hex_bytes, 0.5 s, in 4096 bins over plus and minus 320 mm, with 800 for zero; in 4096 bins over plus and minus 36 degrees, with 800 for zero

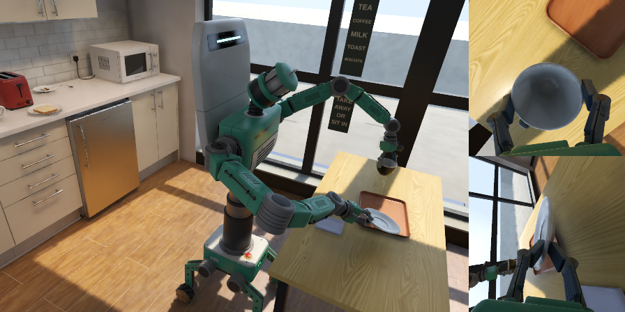R 594 807 1025, 87 46 18, -45 89 -9, 7. L 863 796 1482, 8 98 -18, -90 -1 -44, 103. Base. Camera 924, 3 47 88, 100 -6 0

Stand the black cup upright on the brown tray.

6A074C98778D76079DFF78D19398158F281139B328800800800
